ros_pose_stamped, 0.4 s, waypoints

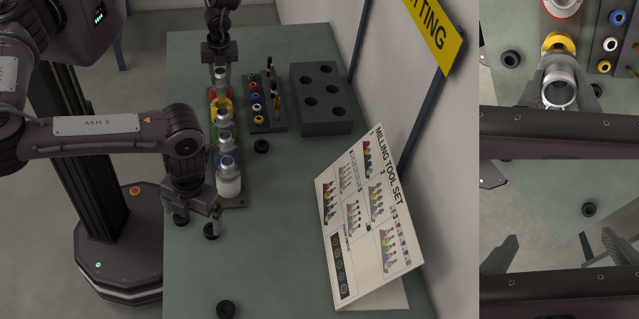R 454 -358 310, -1 0 -100, 98 -20 -1, 110. L 342 226 205, 0 0 -100, 95 33 0, 40. Base. Camera 696 -850 1174, -17 61 -78, 97 25 -1
right_pose: {position: {x: 0.4543, y: -0.3581, z: 0.3103}, orientation: {x: -0.775, y: -0.632, z: 0.005, w: 0.003}}
right_gripper: {position: 0.1100}
left_pose: {position: {x: 0.3423, y: 0.2259, z: 0.2053}, orientation: {x: -0.581, y: -0.814, z: -0.001, w: 0.002}}
left_gripper: {position: 0.0395}
base: {forward: 0.0000, left: 0.0000, turn_left: 0.000}

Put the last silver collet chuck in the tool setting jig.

right_pose: {position: {x: 0.4537, y: -0.3585, z: 0.3107}, orientation: {x: -0.775, y: -0.632, z: 0.003, w: 0.002}}
left_pose: {position: {x: 0.3429, y: 0.2263, z: 0.1848}, orientation: {x: -0.580, y: -0.815, z: -0.001, w: 0.001}}
left_gripper: {position: 0.0284}
